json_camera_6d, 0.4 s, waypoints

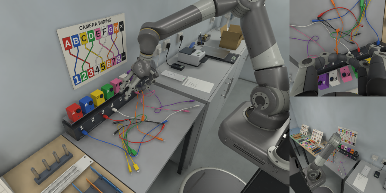R -21 -34 871, -14 79 60, -86 21 -48, 0, tips 0 -12 159, 30 95 176, 0 7 161, -30 94 176. Base. Camera 1558, 1 -80 -60
{"arm": {"position": [-0.021, -0.034, 0.871], "rotation": [0.498, 0.580, -0.644, -0.855, 0.205, -0.476], "gripper": 0.000, "thumb": [0.000, -0.012, 0.159], "index": [0.030, 0.095, 0.176], "middle": [0.000, 0.007, 0.161], "ring": [-0.030, 0.094, 0.176]}, "base": [0.000, 0.000, 0.000]}

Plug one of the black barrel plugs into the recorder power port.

{"arm": {"position": [-0.013, -0.094, 0.877], "rotation": [0.441, 0.597, -0.671, -0.887, 0.174, -0.428], "gripper": 0.000, "thumb": [0.000, -0.002, 0.152], "index": [0.030, 0.094, 0.176], "middle": [0.000, -0.009, 0.151], "ring": [-0.030, 0.095, 0.176]}, "base": [0.000, 0.000, 0.000]}
